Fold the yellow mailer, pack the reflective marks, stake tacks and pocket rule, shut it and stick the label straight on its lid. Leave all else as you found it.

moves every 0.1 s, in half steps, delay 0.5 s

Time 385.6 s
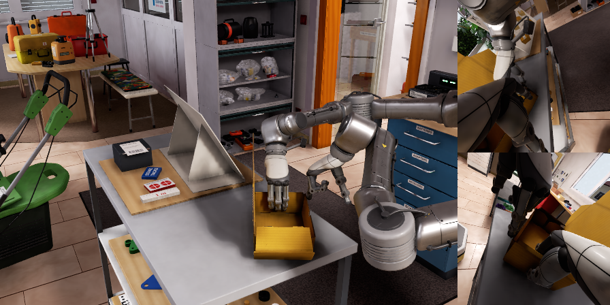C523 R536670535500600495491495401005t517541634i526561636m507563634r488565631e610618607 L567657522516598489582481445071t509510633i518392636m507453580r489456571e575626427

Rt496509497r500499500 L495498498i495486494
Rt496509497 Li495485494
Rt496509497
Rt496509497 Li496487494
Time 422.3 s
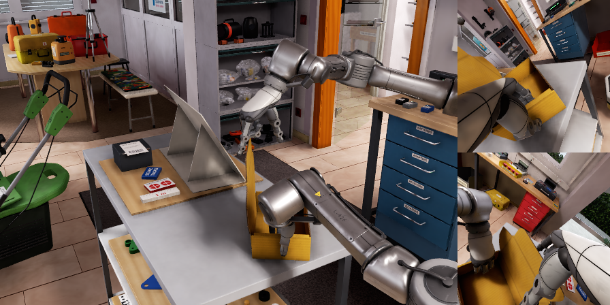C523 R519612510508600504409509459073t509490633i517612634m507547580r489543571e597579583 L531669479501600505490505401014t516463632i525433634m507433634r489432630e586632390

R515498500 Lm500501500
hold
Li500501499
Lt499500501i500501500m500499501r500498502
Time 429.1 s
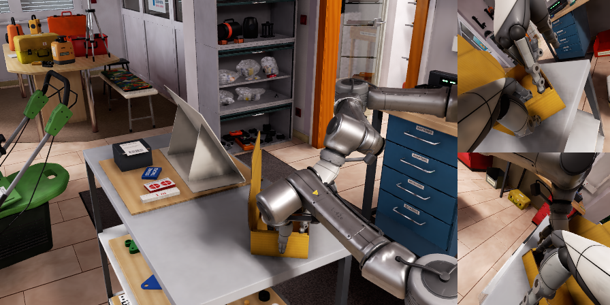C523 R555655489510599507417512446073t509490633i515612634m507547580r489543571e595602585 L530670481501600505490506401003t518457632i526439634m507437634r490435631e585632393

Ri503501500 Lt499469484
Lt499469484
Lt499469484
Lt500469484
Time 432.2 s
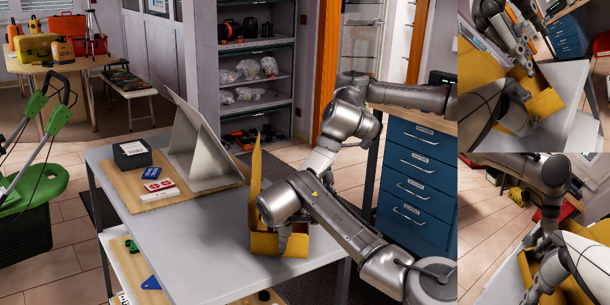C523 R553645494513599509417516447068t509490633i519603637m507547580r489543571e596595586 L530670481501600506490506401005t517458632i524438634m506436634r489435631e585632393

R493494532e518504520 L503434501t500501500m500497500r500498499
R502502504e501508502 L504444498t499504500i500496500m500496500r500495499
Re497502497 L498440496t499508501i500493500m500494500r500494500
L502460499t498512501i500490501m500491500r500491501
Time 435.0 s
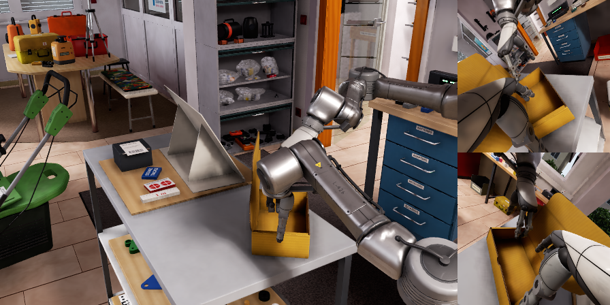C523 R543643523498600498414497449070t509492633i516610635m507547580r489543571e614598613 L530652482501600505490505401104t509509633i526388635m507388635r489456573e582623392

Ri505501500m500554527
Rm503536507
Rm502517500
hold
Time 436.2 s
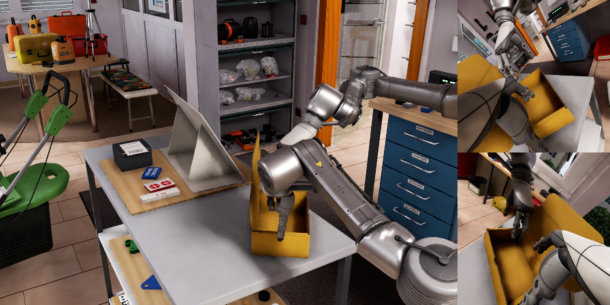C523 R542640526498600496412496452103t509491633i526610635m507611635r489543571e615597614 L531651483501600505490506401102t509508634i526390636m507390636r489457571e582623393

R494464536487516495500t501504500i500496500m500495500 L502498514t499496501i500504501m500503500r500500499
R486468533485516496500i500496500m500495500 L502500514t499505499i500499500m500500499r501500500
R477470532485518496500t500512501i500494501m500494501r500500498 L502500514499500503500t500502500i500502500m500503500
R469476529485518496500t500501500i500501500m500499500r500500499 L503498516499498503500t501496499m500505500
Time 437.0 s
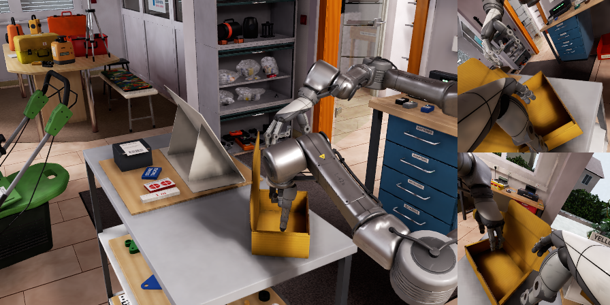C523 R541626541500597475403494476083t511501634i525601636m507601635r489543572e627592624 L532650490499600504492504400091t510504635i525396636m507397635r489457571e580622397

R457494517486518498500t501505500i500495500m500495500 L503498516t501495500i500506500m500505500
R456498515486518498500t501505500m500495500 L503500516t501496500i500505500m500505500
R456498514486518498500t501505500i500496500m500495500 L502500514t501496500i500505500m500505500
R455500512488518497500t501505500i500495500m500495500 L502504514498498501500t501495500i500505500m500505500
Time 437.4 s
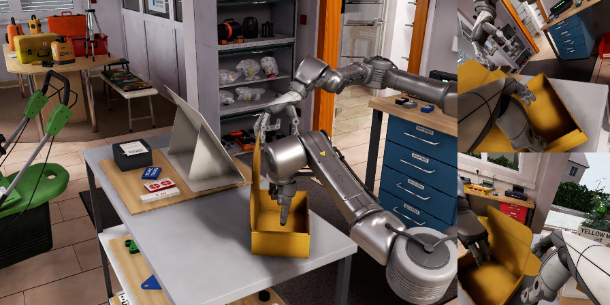C523 R533622547499594465401495489075t511506634i525598635m506596635r489543571e627592624 L533650494498600503492503400076t511495634i525402635m507403635r489457571e579622399

R451502507488516497500t501504500i500495500m500495500 L500516513i500505500m500504500
R439504501490512498500t501504500i500495500 L492546512t500491500i500504500m500504499r500500499
R435504497493510499500t500501500i500499500m500499500 L486574508t500501500i500501500m500501500r501500500
R461502496t500511499i500495499m500495499r500500498 L483584506t500499500i500501500m500501500e507538516
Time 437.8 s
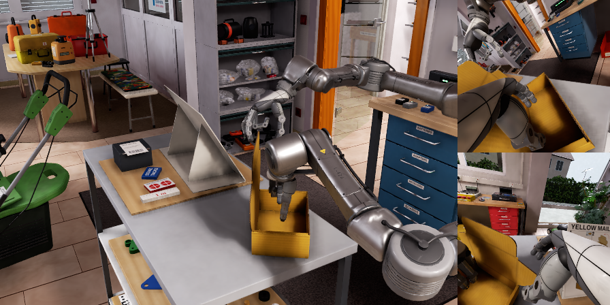C523 R523621550496589455400497502064t512511634i525593635m506591635r489543572e624593622 L533650497497600503493503400064t512489634i525408635m507409635r489457571e578622402

R489500496t500501500i500498500m500499500r500500499 L486578502t500502500r500500501e507532515
Rt500505500i500497500m500497500 L491554500
Rt499496501i500500501m500502501r500500501 L496536500
L496528500
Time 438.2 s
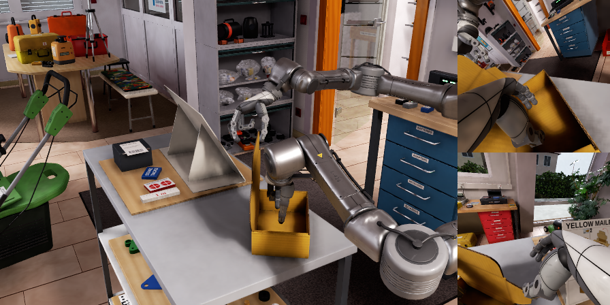C523 R511622552494585448401501512054t513516634i525587636m506585635r489543572e618596617 L531657500497600502494501400052t513482634i525414635m507415635r489457571e578624405

L496524500m500499500
L497524499
hold
R496502500
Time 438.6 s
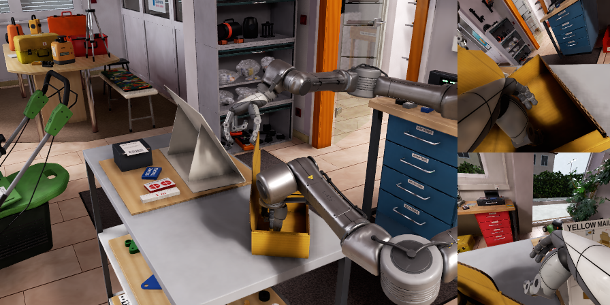C523 R507622551493585448401501514047t514520634i525584635m506583635r489543570e615597614 L528672501497600502494502400053t513484634i525414635m507415635r489457572e579631407

Lt500499501
hold
Li500499501
hold
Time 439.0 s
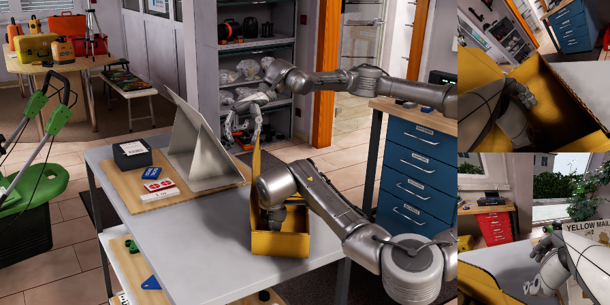C523 R508622551493585448401500514050t513518634i525585636m506584636r489543571e615597614 L528673501497600501494501400054t513485633i526415635m507414635r489457572e579632409

Lt500499501
hold
L500524496i499498500
hold
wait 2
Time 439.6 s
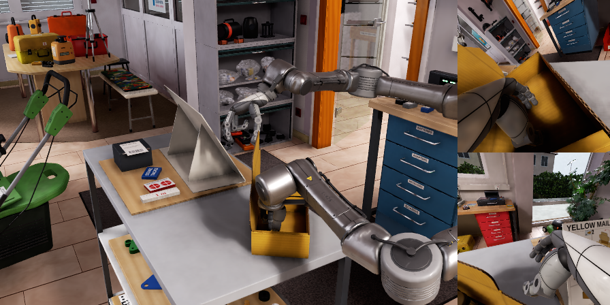C523 R507622551493585448401500514050t513518634i525585636m506584636r489543571e615597614 L527673502497600501494501400054t513484634i526415636m507414635r489457572e579632409

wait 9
Lt500500499i499500500
Li499500500
Li500500501
hold
R497520499 Lt500499501
R495556498
R499582498e501538502
R506582499498500501500 L501524497500500500500i500500499
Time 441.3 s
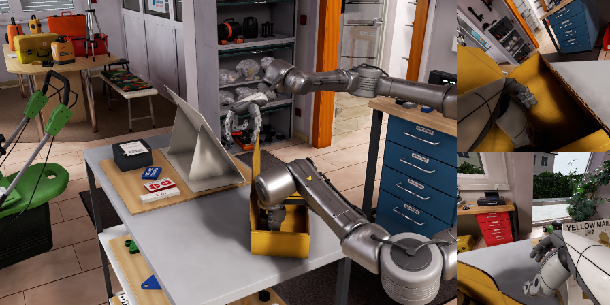C523 R507622551493585448401500514050t513518634i525585636m506584636r489543571e615597614 L527673501497600501494501400054t513484633i525414635m507414635r489457572e579632409

R527558496495500502500
R551528492489500501500
R562506483485500500500t500499500 Lt500500501i500501500
R559502466481500502500
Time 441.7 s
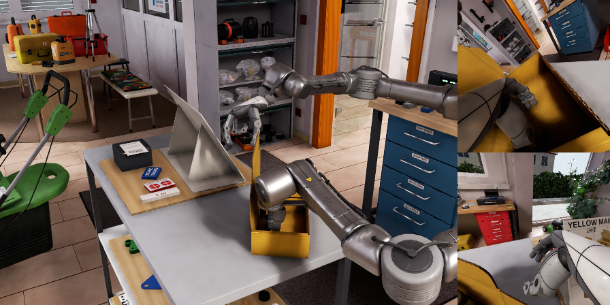C523 R507627551493585448401501514050t513518634i525585636m506584636r489543571e615600614 L527673501497600502494502400054t513484633i526414636m507414635r489457572e579632409

R546502452479500503500t500498500i500499500m500499500
R528502446479500503500 Lt500499501
R513502450483500501500t500499500i500496500m500496500
R503504463489498501500t500504499i500497499m500498499
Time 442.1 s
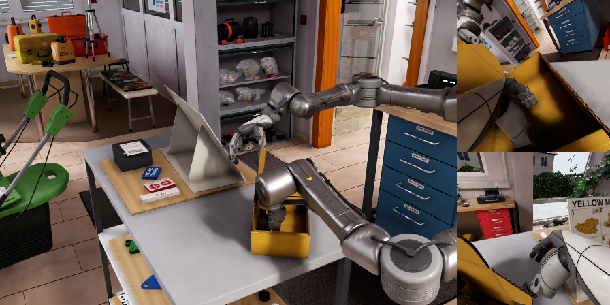C523 R513640550492583445401500514050t513518634i525584636m506585636r489543571e620607618 L527673501497600501495501400054t513484634i526414635m507414635r489457572e579632409

R498502477t501516497i500492498m500493498r500500498
R498500486496500500500t503529492i499486497m500487496r500500497
R499502487t502528492i499486497m500487496r500500497
R498502486t503531488i498483496m500485495r500500497e492504493
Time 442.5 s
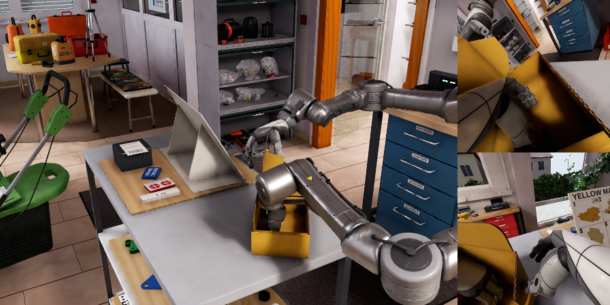C523 R522639542490574434401500515047t514521634i525584636m506584635r489543571e626613623 L527673502496600501495501400054t513485634i526415635m507414635r489457572e579632409

R497502484498500501500t501523490i499486496m500487496r500500497e493498494 Li499500501
R497500484t501520491i499485496m500486496r500500497e493500494
R496500482t500519492r500501497e489506490
R494498483t499516493i499491498m500492499r500501497 Lt500498500
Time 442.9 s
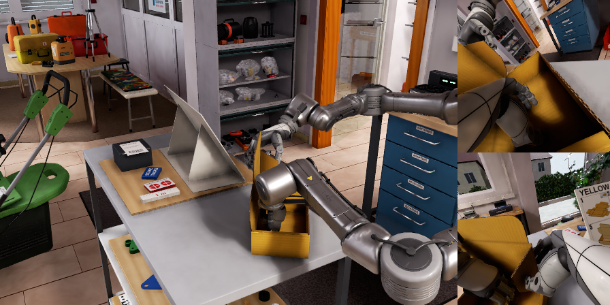C523 R523640537490570430401500514027t516532632i525576634m506576634r489543570e625616621 L527673502496600501495500400054t513484634i526414635m507414635r489457572e579632409

R494500481t500517493i499493499r500501497
R493502479t499515494i500494499m500493500r500501497 Lt501496500i501498500
R495502478t500519491i500491498m499491498 Li501497500
R495502478t500520491m499490498r500501498 Lt501495500i502496500
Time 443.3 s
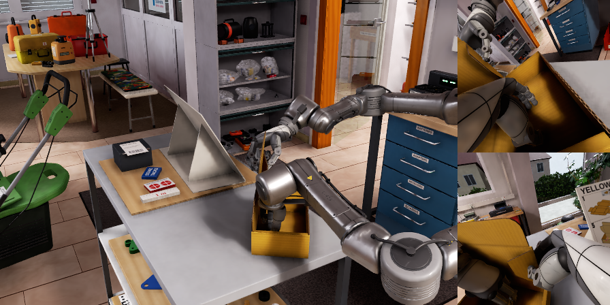C523 R523640535490569429401500515001t519547628i524564632m506565630r489543566e624616621 L527673502496600501495501400054t513485634i525415636m507414635r489457572e579632409

R494504477t501526487i499488497m499488496r500502499 Lt501494500
R494506477t503527486i498487495m500487495 Li503495501
R494504481t503529484i498484494m500484493 Lt501495500i501497501
R496504486t503529484i497483493 Lt501492499i500502500m500503499r500500499
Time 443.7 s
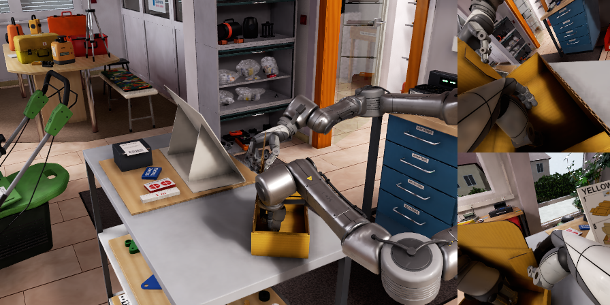C523 R521640535489569429401500515000t518547630i524562632m507564631r489545562e623617620 L527673502496600501495501400055t512487634i524417636m507414635r489457572e579632409

R497504488t503529484m499484493 Lt501488499i499505500m500505499r500500497
Rt503529484 Lt501487499m500506499
Rt503530483 Lt500491500i499502500m500503500r500500497
R499506494t503530483 Lt500494500m500499501r500500497
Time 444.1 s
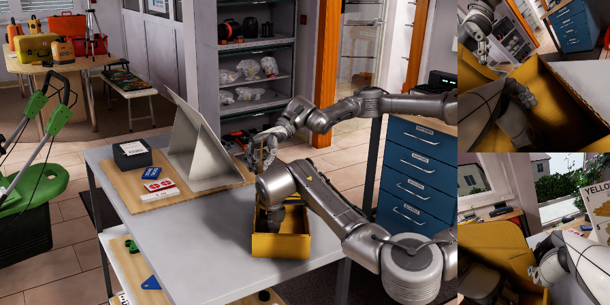C523 R520640533489569429401500515000t518547630i525562633m506564632r489547560e621617618 L527673501496600501495501400057t512488634i526415635m507414635r489457572e579632408

Rt503529484i499484493m500485493 Lt500496500i500499500r500500497
R502506495t503528485i499485494 Lt500497500m500497500r500500497
R505504496t502522490i499488496m500489496 Lt500498500m500498500r500499498
R505504496t501516493i499491497m500491497 Lt500499500i500498500r500499500
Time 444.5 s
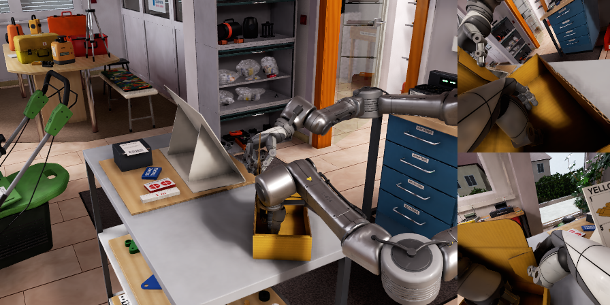C523 R519640532489569429401500514000t518547631i524561633m506563633r489547560e620617618 L527673501496600501494501400048t513483633i526418635m506418634r489457569e579632409

R506504495t500508497i499495498m500495498 Lm500499500r500499502
R507504497t500500499i500499499m500499499
R508504499 Lt500500501m500499500r500500502
R509504500t500499499i500498499m500498499 Lr500501502
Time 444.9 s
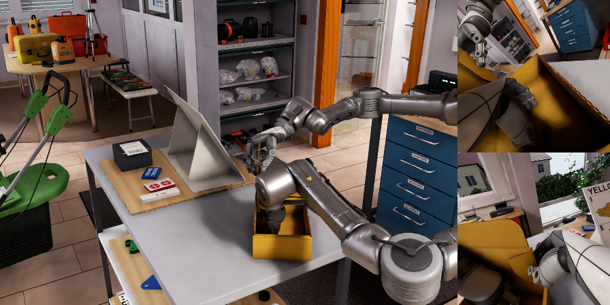C523 R519640532489569429401499514000t518547631i525561634m506563633r489547560e621617618 L527673501496600501494501400049t513482634i526417635m507417635r489457566e579632409

R510504502t500501500i500497499m500497499
R511504504t500501500i499497499m500497499 Lr500500502
R510504507t499496500i499500499m499500498 Lr500500501
R509504509t497485502i499505499m499504499r500498505
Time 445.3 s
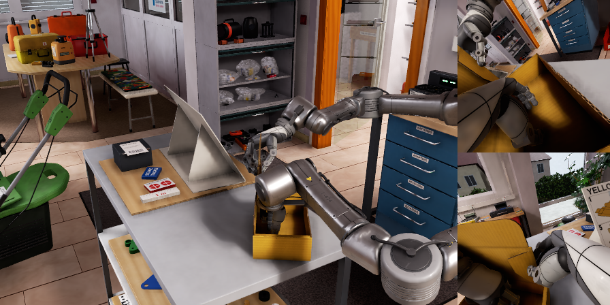C523 R520640532489569429401500514001t518547631i525564634m506565634r489547560e621617618 L527673501496600501494501400050t513483633i526417635m507416635r489456567e579632409

R508504512t498486502i499501499m499500499
R507502515t497482502i499504499m500503499r500499506
R504500514502500499500t499492502i499503500m501503500r500499505 Lr500500501
R501500513t499493501i499506500m501508500r500499505
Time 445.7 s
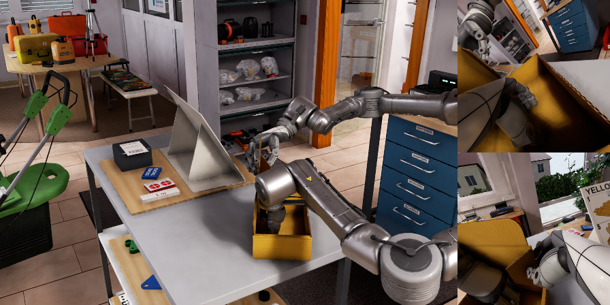C523 R521639533490569429401500514009t518544631i526569635m506570635r489547560e622617619 L527673501496600501494501400050t513482633i526417635m507415635r489456569e579632409

R499500512504500498500i500505500m501506501r500498504
R498500510504500498500t499495500i501507500m500506501
R499498512504500500500t499497500i501503500
R498498514506500499500t499494500i501504500m500505500
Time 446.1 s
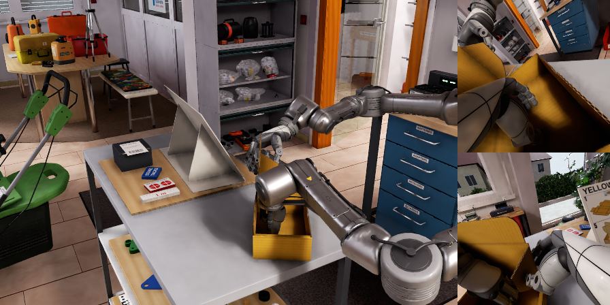C523 R523640534490569429401500514029t515530633i525575635m506574634r489545565e624617621 L527673501496600501494501400050t513482633i526417635m507415635r489456569e579632409

R497486528510500498500t499497500m500503500
R494462549516500497500t499497500
R495456551516500497500i500499500
R496474526m500499500
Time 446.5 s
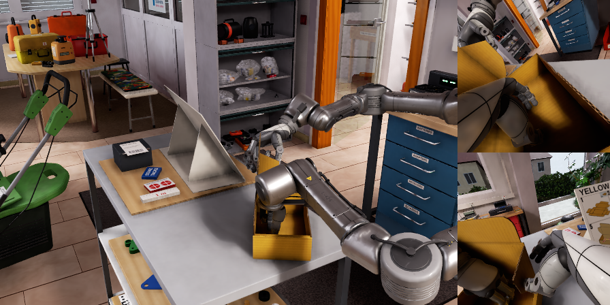C523 R523640537490571430401500514043t514523634i525582635m507582635r489543571e625615622 L527673501496600501494501400050t513482634i526417635m507415635r489456570e579632409

R498494505
hold
Rm500499500
hold
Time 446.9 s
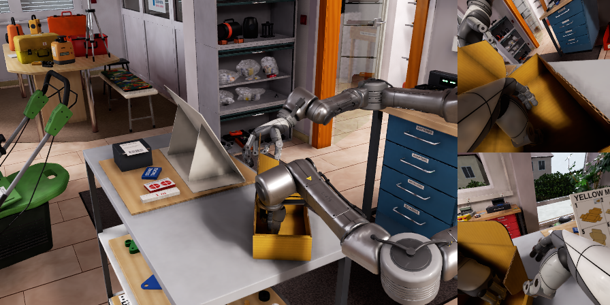C523 R522636544491576435401500514051t513518634i526586635m507586635r489543571e626609623 L527673501496600501494500400050t513482634i526417635m507415635r489456570e579632409

hold
R497502497
hold
hold
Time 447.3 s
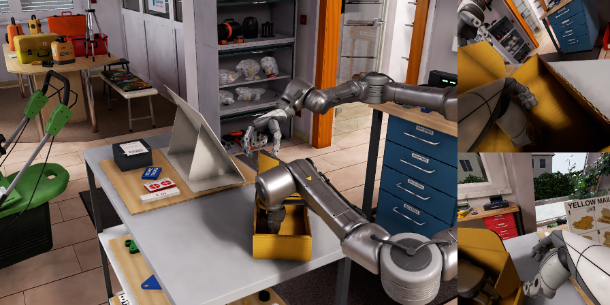C523 R522633548492578438401501514051t513518634i526584635m507585635r489543571e626606624 L527673501496600501494501400050t513482634i526417635m507415635r489456570e579632409

hold
R465500496509496500500 L511480482504494498500
R440498494517488499500 L520436471504490498500
R478490495517482503500 L523398474504492500500t500502500i500498500m500499500r500500501
R536480501516478510500e516476515 L530388484502494499500
R562478505517474514500 L532404479503488497500
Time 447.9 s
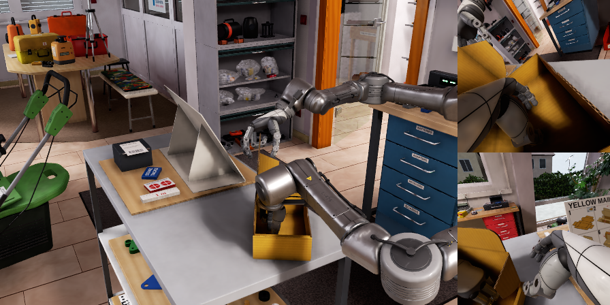C523 R521633548492578438401501514051t513517634i526584635m507585635r489543571e626606623 L527673501496600501494501400050t513482634i526417635m507415635r489456570e579632409

R556478497517470514500t500499500 L524428465506480493500
R545484484517468514500 L512454453510472489500
R541486479517468514500 L506468451511468486500i500501500e522492448
R545484477517468514500 L509470452509466487500t500499500
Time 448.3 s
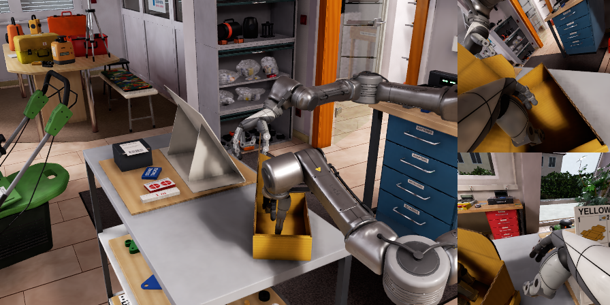C523 R515634547497584446400499504051t513517634i526584635m507585635r489543571e620604619 L530660497497600502499502400052t513483634i526415635m507415635r489456571e580628402

R546482477517468514500 L512468453510466489500
R546484475519468513500 L511468456510466489500
R541486470519468513500i500501501m500501500 L506468455509466487500
R537490466517468512500 L502466455509466487500
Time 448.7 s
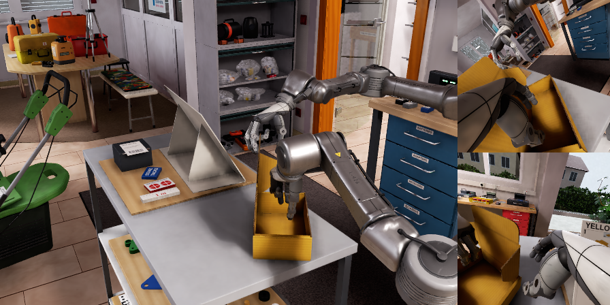C523 R527630547498590456402488482051t513517634i526584635m507585635r489543571e626599624 L535646490501600507516506402054t513484634i526414635m507414635r489456571e581623393

R534494463517468512500 L498466457510466489500
R529500458517468514500 L492462462510466489500
R526508455517468514500 L487460466512466488500
R515516456517468514500 L477464473509466487500
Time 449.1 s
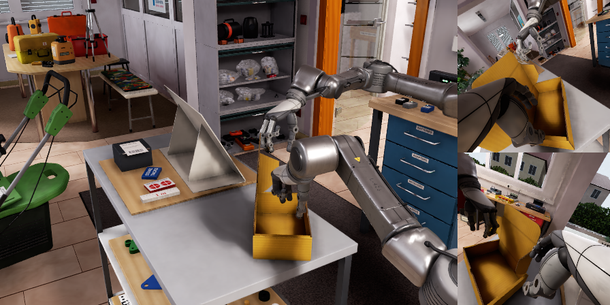C523 R536627542496595469411483457051t513517634i526584635m507585635r489543571e628596625 L536639481507599515541511410053t513484634i526415635m507414635r489456571e587621382

R510524458517468514500 L468466482509466487500
R504532461517468514500 L459470492510464489500
R501534464517468514500 L456476500510464489500m500501500
R500536467517470514500 L453482504510466489500
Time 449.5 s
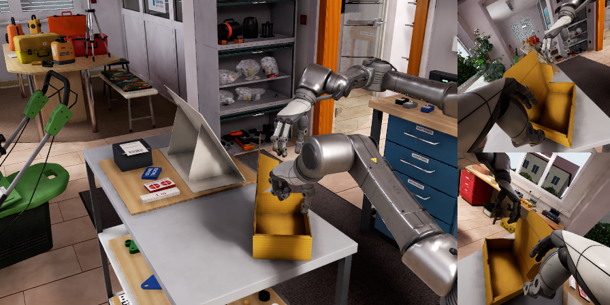C523 R542626534492598480426481436052t513517634i526585636m507585635r489543571e627594624 L535631472511596525564513424053t513483634i526415635m507414635r489456571e592619374

R502538471517470514500 L452486506508466490500
R503538472517468514500 L454490510508466490500
R501542473517468514500t500499500 L452492511510466489500
R503550472517470514500e475512474 L452498511510464489500
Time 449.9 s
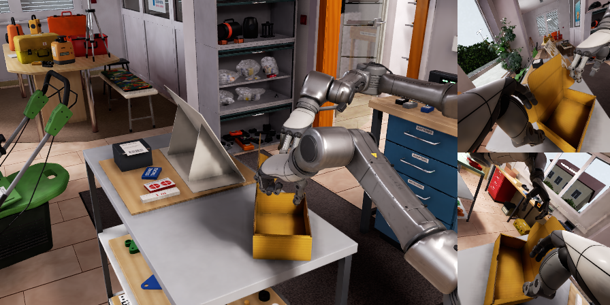C523 R543632526486599491445484418052t513517634i526585636m507585635r489543571e621596620 L527624470512593536582511444053t513483634i526415635m507414635r489456571e593616372

R501560473517474512500e477520473 L449500508509466491500e488506523
R489576481510484507500 L437502502508474494500e476500539
R476592491 L430504497505482496500
R465594501 L451502498
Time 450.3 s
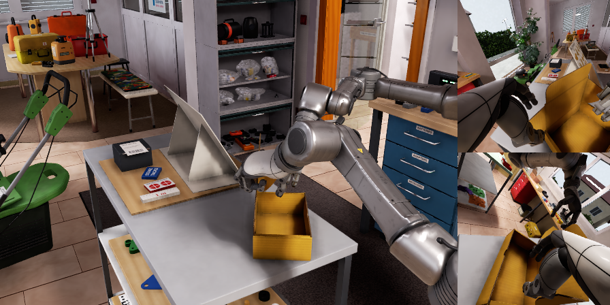C523 R542640520477597499467492406052t513517634i526585636m507585635r489543571e615599614 L516622471510589545594506467052t513483634i526415635m507415635r489456571e589616377

R464584503499500503500
R475562503
R489540501
R495530502 L504498500
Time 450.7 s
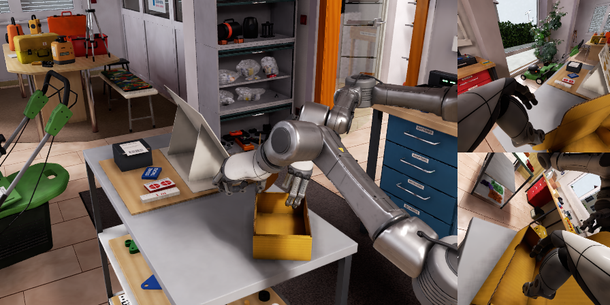C523 R540655515470595504483499402053t513516634i526585636m507585635r489543571e610604609 L503622472506585553599500488052t513483634i526415635m507415635r489456571e585616384

R497530503
R495530504i500502500
hold
R496528506
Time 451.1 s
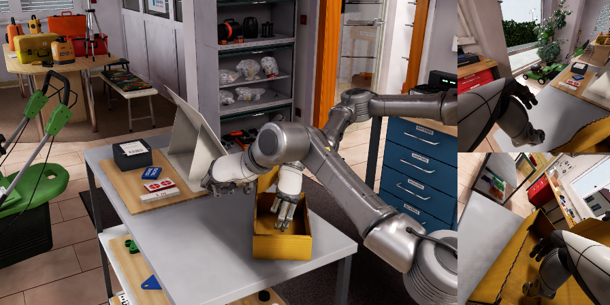C523 R533671516470595504483499401053t513516634i526585636m507585635r489543571e608614605 L499622472505585553600500491052t513483634i526415635m507415635r489456571e583616387

Ri501504501
hold
hold
Ri501504502 L496500502
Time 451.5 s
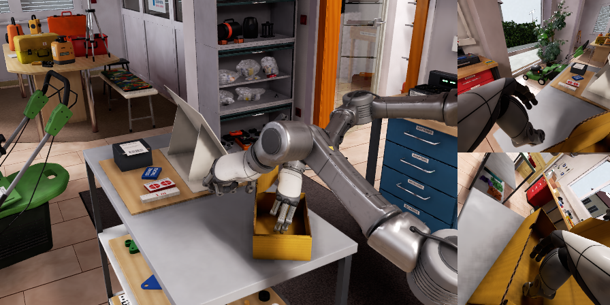C523 R533673515468595501484496401052t513516634i525583635m507585635r489543571e608617605 L500622472505585553600501491052t513483634i526415635m507415635r489456571e583616387

Ri501505502 L494500501
hold
Ri501506502
hold
Ri501507502
Ri502507502 L498520501
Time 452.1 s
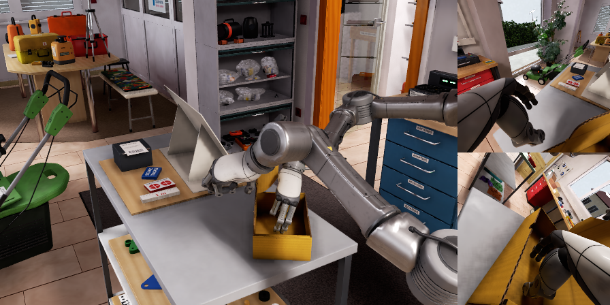C523 R533673515469595501484496401052t513516634i525584634m507585635r489543571e608617605 L499622472505585553600500491052t513483634i526415635m507415635r489456571e583616388

L495556502
Ri502508501 L498582501
L506584499
L524560496504500498500
Ri501508501 L548530494510500498500
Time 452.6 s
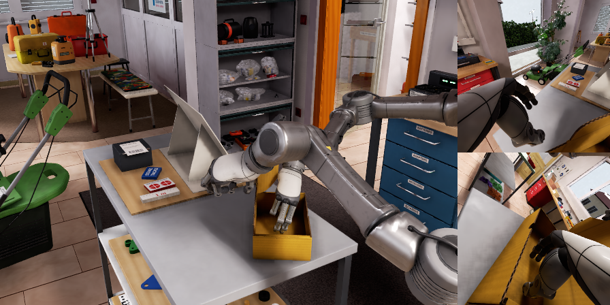C523 R533673515469595500484495401052t513516634i525584635m507585635r489543571e608617605 L499622472505585553600500491052t513483634i526415635m507415635r489456571e583616388

Ri501509501 L563508502517500499500
L564504519521500497500
L552502536521500497500t500499500
L534502546521500497500t500502500i500502500m500501500
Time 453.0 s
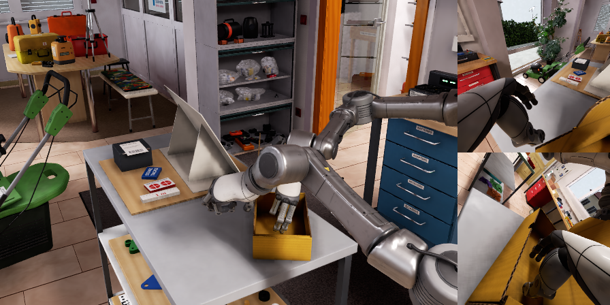C523 R533672515469595500484495401053t513516634i526584636m507585635r489543571e609617605 L499636472505585553600500491052t513483634i526415635m507415635r489456571e585624387

Ri501510501 L519502542516500497500t500500501i500503500m500503500
L509502529510502498500t500499500i500501500m500501500
L504502518506502499500t501487498i500505500m500506499r500500498
Ri502511501 L501502513t502472493i499513498m500513497r500500497
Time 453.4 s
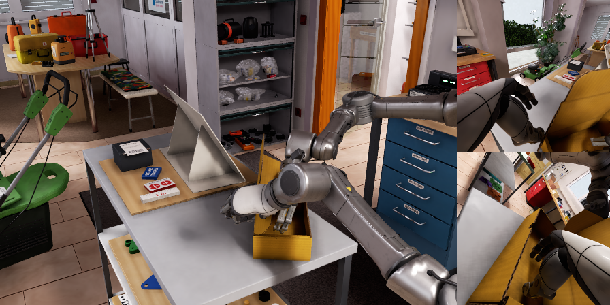C523 R533673515468595500484495401053t513516634i526584635m507585635r489543571e609617605 L511640474505579561600500491048t514479634i526415635m507415635r489456571e592632380

L501502511502498499500t502472492i499514497m500514496r500500497
Rt500500499 L499502512502498499500t503467487i498519496m500517495r500500497
L500502513502500499500t502475489i499515496m499515495r500500497e496500506
Ri501512501 L500502513t501479491i499515497m499515496r500500497e496498506
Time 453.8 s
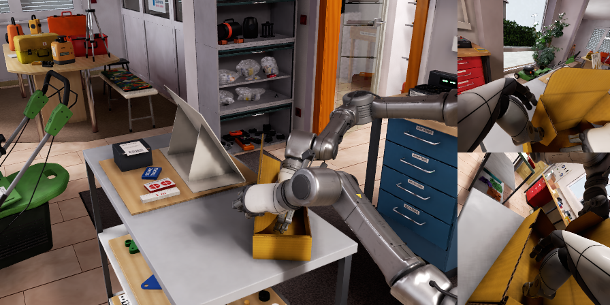C523 R533673515469595500484495401053t513516634i525584635m507585635r489543571e609617605 L516640482506571570600500491045t514479634i526417635m507417635r489456571e593638382

L500500515t500480490i499513496m500514496r500499497
Rt500500501 L499500516t499485493i499510498m500510498r500499497
Ri502513500 L498500519t499484493m500510498r500499497
L498500521t499487495i500507499m500508499r500499497
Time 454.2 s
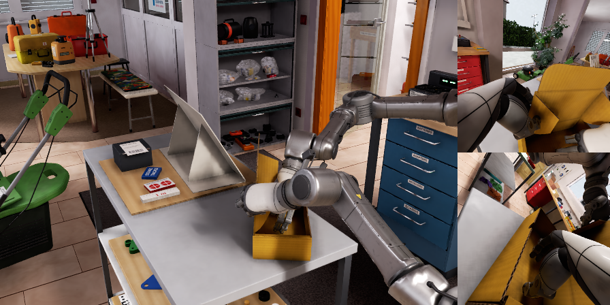C523 R533673515469595500484495401053t513516634i526584635m507585635r489543571e609617605 L517640484506570571600500491011t518456629i525429633m507428632r489456568e593640383

Ri502515500 L499502522t499483492i500508498m500509498
L499502522t499482492i499509498m500510497r500499498
Ri503516501 L499504522t502475487i498513496m500514495r500499499
Ri504517501 L499504522t503473486i498514495m500515494
